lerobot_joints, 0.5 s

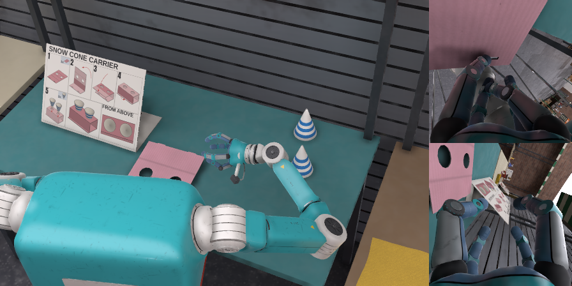R joints 22 54 -24 109 -55 47 140, 435 -163 191, 18 97 -17, 47 7 88, 50, tips 0 -31 123, 32 0 123, 0 32 123, -31 0 123. L joints 42 37 -72 133 -124 67 53, 203 23 27, -16 -53 -83, 77 -59 24, 0, tips 0 -20 112, 27 0 131, 0 -24 130, -18 0 131. Torso joints 442. Base. Camera -785 -452 1536, 67 15 -72, 15 -99 -7
{"right_j1.pos": 22.2, "right_j2.pos": 53.9, "right_j3.pos": -23.7, "right_j4.pos": 109.1, "right_j5.pos": -54.8, "right_j6.pos": 47.1, "right_j7.pos": 140.1, "right_grip.pos": 39, "right_thumb_x.pos": 0.0, "right_thumb_y.pos": -31.3, "right_thumb_z.pos": 122.9, "right_index_x.pos": 31.7, "right_index_y.pos": 0.0, "right_index_z.pos": 122.8, "right_middle_x.pos": 0.0, "right_middle_y.pos": 31.7, "right_middle_z.pos": 122.8, "right_ring_x.pos": -31.2, "right_ring_y.pos": 0.0, "right_ring_z.pos": 122.8, "left_j1.pos": 41.7, "left_j2.pos": 37.4, "left_j3.pos": -71.7, "left_j4.pos": 133.2, "left_j5.pos": -123.5, "left_j6.pos": 66.7, "left_j7.pos": 53.0, "left_grip.pos": 0, "left_thumb_x.pos": 0.0, "left_thumb_y.pos": -20.1, "left_thumb_z.pos": 112.2, "left_index_x.pos": 27.0, "left_index_y.pos": 0.0, "left_index_z.pos": 130.7, "left_middle_x.pos": 0.0, "left_middle_y.pos": -23.7, "left_middle_z.pos": 130.2, "left_ring_x.pos": -18.1, "left_ring_y.pos": 0.0, "left_ring_z.pos": 130.9, "t1.pos": 442.1, "forward.pos": 0.0, "left.pos": 0.0, "turn_left.pos": 0.0}

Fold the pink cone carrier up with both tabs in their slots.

{"right_j1.pos": 22.2, "right_j2.pos": 53.9, "right_j3.pos": -23.7, "right_j4.pos": 109.1, "right_j5.pos": -54.8, "right_j6.pos": 47.1, "right_j7.pos": 140.1, "right_grip.pos": 39, "right_thumb_x.pos": 0.0, "right_thumb_y.pos": -31.0, "right_thumb_z.pos": 122.5, "right_index_x.pos": 31.7, "right_index_y.pos": 0.0, "right_index_z.pos": 122.8, "right_middle_x.pos": 0.0, "right_middle_y.pos": 31.6, "right_middle_z.pos": 122.8, "right_ring_x.pos": -31.3, "right_ring_y.pos": 0.0, "right_ring_z.pos": 122.7, "left_j1.pos": 40.6, "left_j2.pos": 37.1, "left_j3.pos": -72.7, "left_j4.pos": 130.5, "left_j5.pos": -124.2, "left_j6.pos": 65.0, "left_j7.pos": 50.8, "left_grip.pos": 0, "left_thumb_x.pos": 0.0, "left_thumb_y.pos": -22.6, "left_thumb_z.pos": 110.2, "left_index_x.pos": 27.4, "left_index_y.pos": 0.0, "left_index_z.pos": 130.3, "left_middle_x.pos": 0.0, "left_middle_y.pos": -20.2, "left_middle_z.pos": 129.6, "left_ring_x.pos": -18.1, "left_ring_y.pos": 0.0, "left_ring_z.pos": 130.5, "t1.pos": 442.1, "forward.pos": 0.0, "left.pos": 0.0, "turn_left.pos": 0.0}
